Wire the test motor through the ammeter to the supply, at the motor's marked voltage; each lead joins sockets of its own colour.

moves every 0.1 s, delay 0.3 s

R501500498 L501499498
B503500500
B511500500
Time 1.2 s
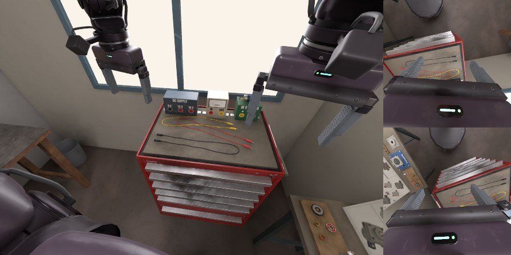C542 R542543302500600500409500542110e577480233 L458553347500600500409500542110e417487283

B522500500
B531500500
B538500500
B542500500
B543500500
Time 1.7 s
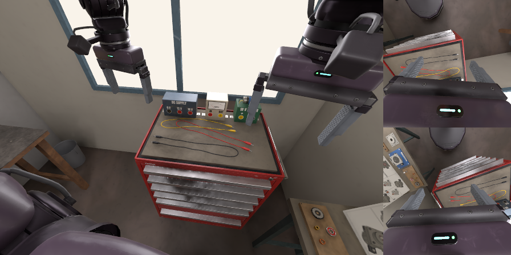C541 R543543303500600500409500542110e578481235 L458553347500600500409500542110e418487285

B540500499
B534500499
B526500500
B516500500
B506500500
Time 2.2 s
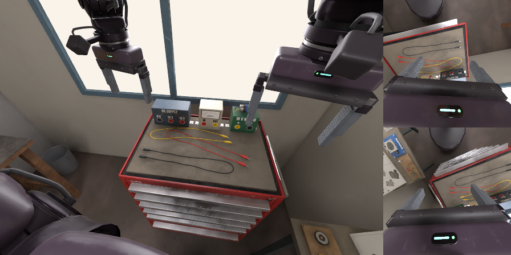C542 R542544302500600500409500542110e576480231 L458553346500600499409500542110e416487281

R499499496
hold
hold
hold
hold
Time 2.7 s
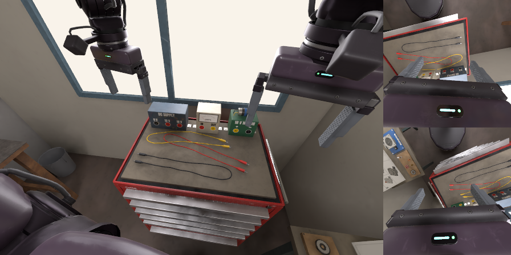C542 R542543302500600500409500542110e577480233 L458553346500600500409500542110e416487282

hold
L500499498
hold
hold
hold
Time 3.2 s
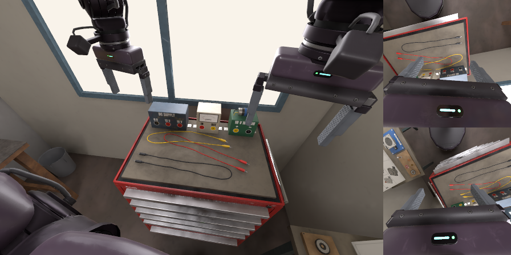C542 R542544302500600500409500542110e577480232 L458553347500600499409500542110e417487282

L500499499
L498499501500499499500
L493498501501498498500
L488497501502498497500
L485497501502497495500
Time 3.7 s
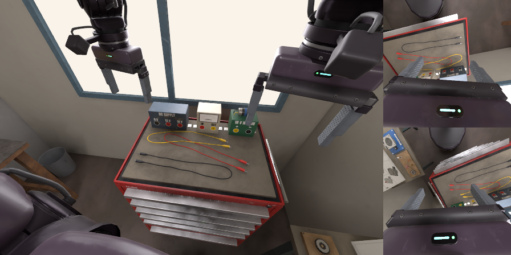C542 R543543302500600500409500542110e577480233 L457553347501600500409501541110e416487283

L482498502503496494500e484508492
L479499503503496493500e483509490
L477500502502495492500
L477503503503495492500
R501500499 L477506503503496491500
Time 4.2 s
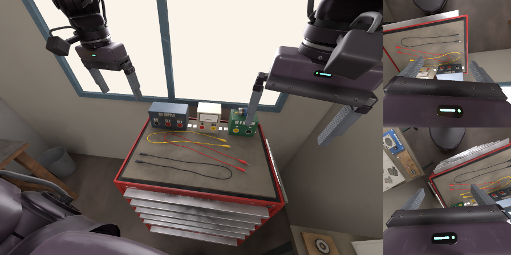C542 R542543302500600500409500542110e577480233 L448552349511599504407509536110e407492278

L477509502502497490500e476523492
L480513502502497489500e477526493
L485517502502498488500e476530495
L490520503502499488500e478534499
L496523504501500488500e480536503
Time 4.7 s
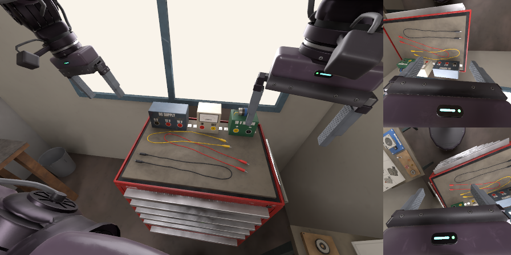C542 R543543302500600500409500542110e577480233 L435557351529595510408525529110e393505273

L503525505501502488500e483538507
L511526506501504488500e487538511
L519526506501506489500e491538515
L526524506502508490500e495536519
L532522506502509491500e498535522
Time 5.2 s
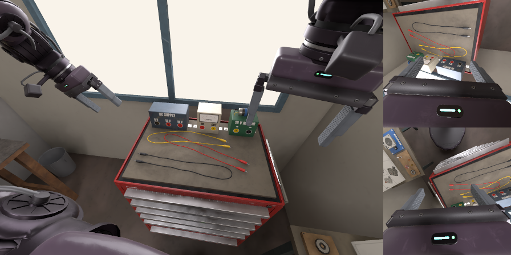C542 R543544303500600500409500542110e578480233 L435571355552585511418547532110e383525275

L538519506502510493500e502532527
L542515505503511494500e507526529
L544512504504512495500e509521529
L545509502505513497500
L545505500505513498500
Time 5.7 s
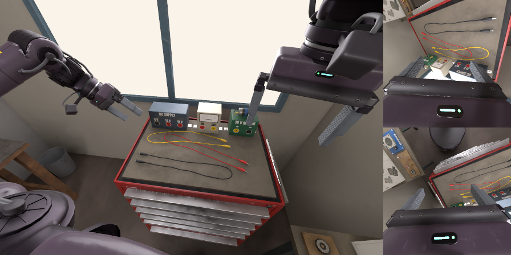C542 R543544302500600500409500542110e578480233 L454583359566575502434557548110e383543287

Re499500502 L544503499505512499500e517507530
L541501499506512501500e518500527
L541498498508513502500e519496528
L536498497507511503500e520494524
L530498497507510503500e518492520
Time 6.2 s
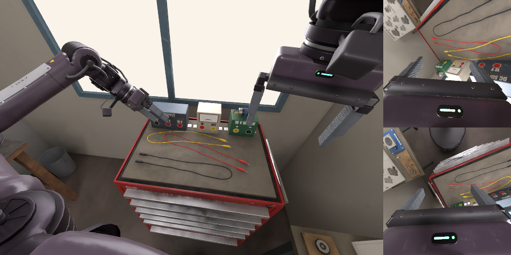C542 R543543302500600500409500542110e577480233 L477586360568573493450553568110e391549303

L526497497507509503500e517490517
L521497497506508504500e516490516
L517497497506507504500e514490513
L514497498505505503500e513490510
L512497498504504503500e509491508
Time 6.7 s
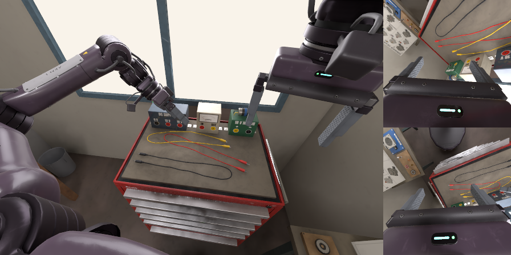C542 R543543302500600500409500542110e577480233 L493585360561579490461540583110e400544313

L509498498504504503500e509492507
L506498498503503502500e505493504
L503498498e504498503
L502499498501500500500e503500502
hold
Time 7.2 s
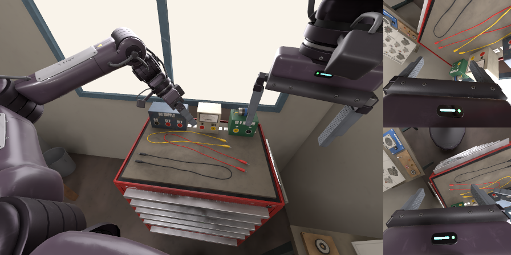C542 R542543302500600500409500542110e577480233 L499584360556583492467532589110e404539317

hold
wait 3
L500498498
L501498497
L501498497
hold
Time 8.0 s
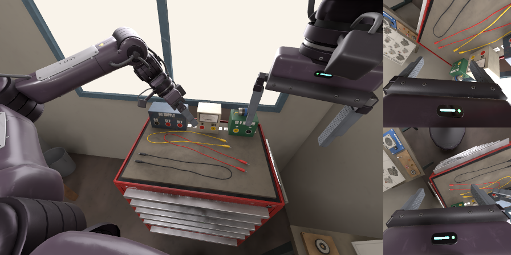C542 R543543302500600500409500542110e577480233 L499584360556583492467531589110e404539317

hold
L508505501501503501460
L517513504503507503460
L528522507505511504460
L536529509507514505500
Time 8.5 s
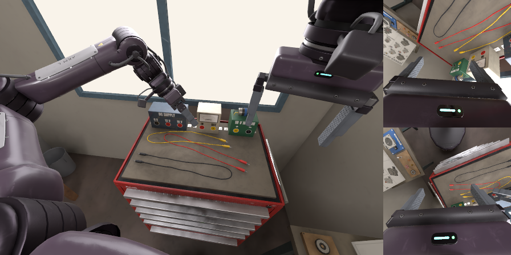C542 R543543302500600500409500542110e577480233 L501585360555583492468530590110e406539318

L540532511508516505460
L541533511508516505460
L540533511509515504460
L540533511509515503464e552502513
L536533510508513503500e550503509
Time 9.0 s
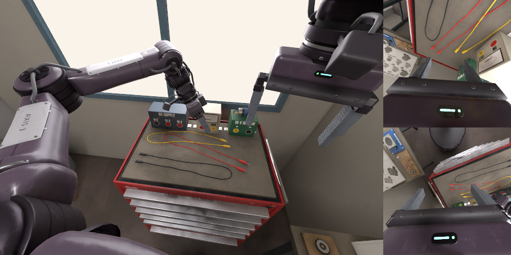C542 R542544302500600500409500542110e577480232 L520601366544589488492517598060e428538330

L533532509508511502500
L528533508506509501500
L521533506505507501500
L514527504504505500500
L508519502503503500500
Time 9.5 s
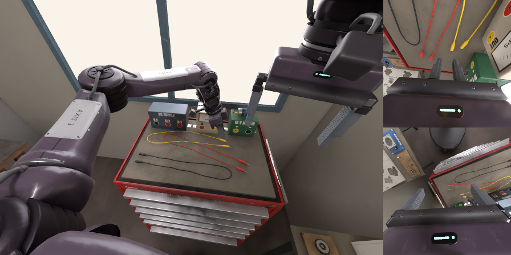C542 R542544302500600500409500542110e576480233 L539620372538592490515504599024e453542334

L502510500
hold
hold
hold
hold
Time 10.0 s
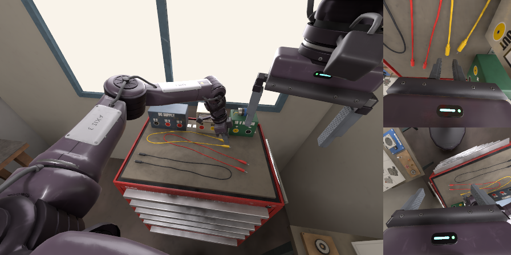C542 R542544302500600500409500542110e577480232 L543630374536593492521500598024e459546334

hold
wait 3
L499507499
L499515499500501500500
L500520498
L500520498
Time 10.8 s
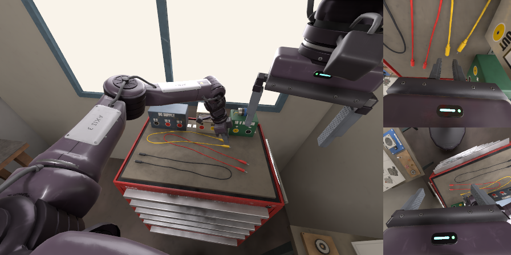C542 R542544302500600500409500542110e577480233 L543631374537593492521500598024e459547334

L500517498
L500511498
L500504498
hold
L499499499
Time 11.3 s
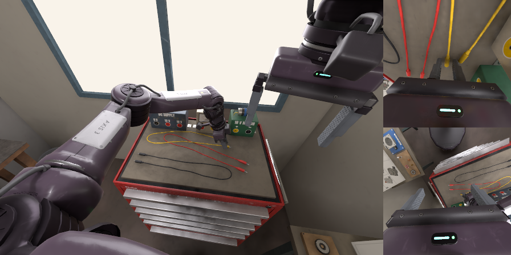C542 R542544302500600500409500542110e576480232 L543641374536593492522500598024e461552334

hold
L499500498500500500476
hold
L500499498
hold
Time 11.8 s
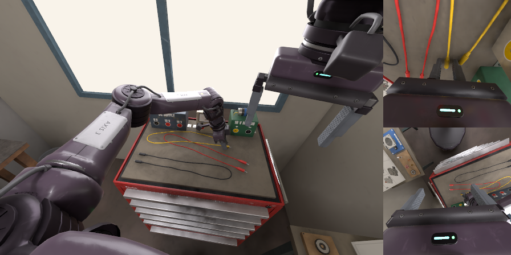C542 R542544302500600500409500542110e577480232 L543641374537593492522500598024e461552334

hold
hold
L500498499
L499490499499496500500
L498482498498490500500
L497476497497484500500e489490502
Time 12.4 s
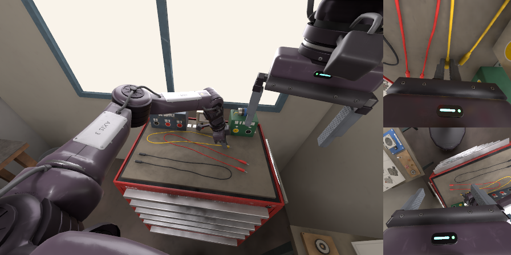C542 R542544302500600500409500542110e577480232 L543641374537593492521500598011e461552334

L495473496495479500500
L493477495495477500500
L492485493495476500500
L491492493495476499500
L491496493495476498500
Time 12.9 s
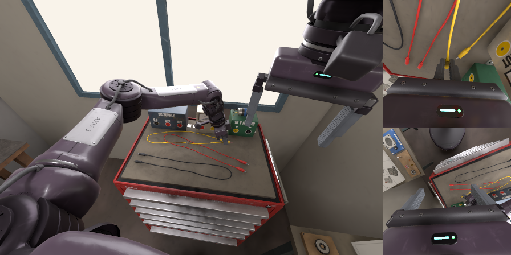C542 R542544302500600500409500542110e577480232 L541630373538592497493506600011e452548335

L491498494495475498500
L492499497495476498500
L493500500495476497500e489505498
L493501503496476497500
L493502507497476497500
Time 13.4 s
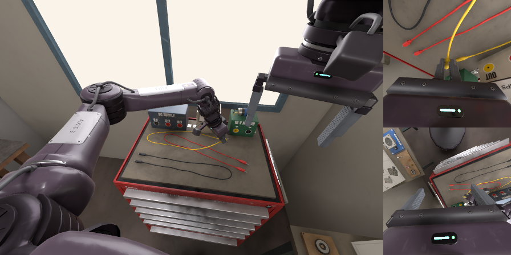C542 R542544302500600500409500542110e577480232 L537627370540592507449516585011e442552334

L494503509497475496500
L493503512497475495500
L493504514498476495500
L492506518499477496500
L491507522499478496500e503506500
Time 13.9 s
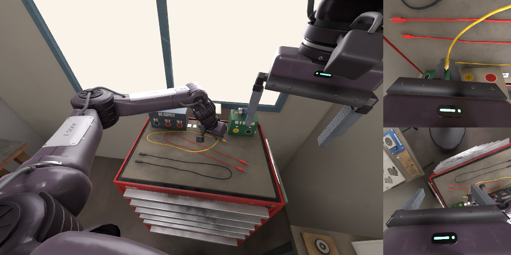C542 R542543302500600500409500542110e577480233 L533628374540590519418526551011e436556333

L493506519499483496500e502503500
L495504514500489498500
L498501507500495499500
hold
L500499498
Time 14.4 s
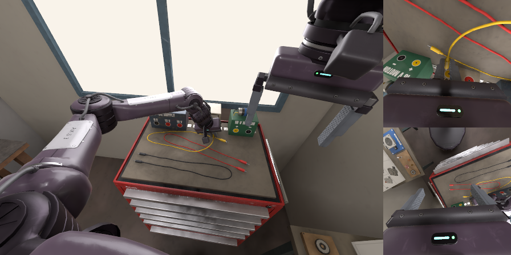C542 R542544302500600500409500542110e577480232 L528632385537587532407534515011e436559332

hold
hold
L501499500
L501499504
L501499506
L501499506
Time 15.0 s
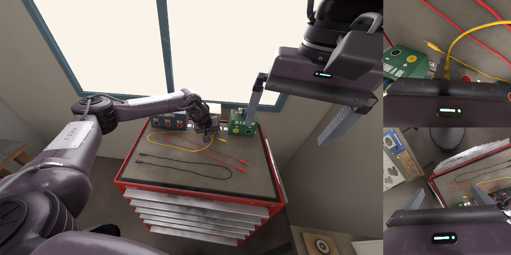C542 R542544302500600500409500542110e577480233 L528633387537587532407534513011e436559332

L502499506
L502498507
L501499510
L502499512
L502499513
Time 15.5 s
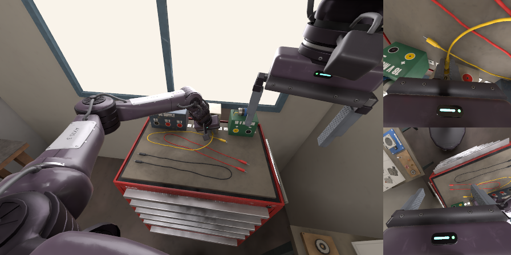C542 R542543302500600500409500542110e577480233 L528633390537587532407534513011e439559333

L502499517
L502499516
hold
hold
L501499509
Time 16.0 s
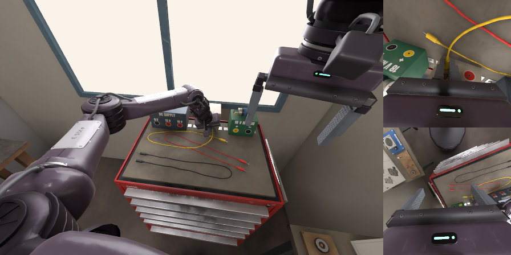C541 R543543303500600500409500542110e577481235 L529633395536588530407534514011e443559335

L500499505
L500499500
L500499497
L500498497
L500498497
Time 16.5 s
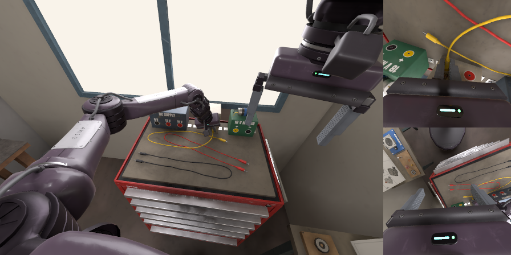C542 R543544303500600500409500542110e577480234 L529633394536588530407534513011e441559334

hold
hold
L500498497501500500540
L500498497501500500540
L499498497500500500540
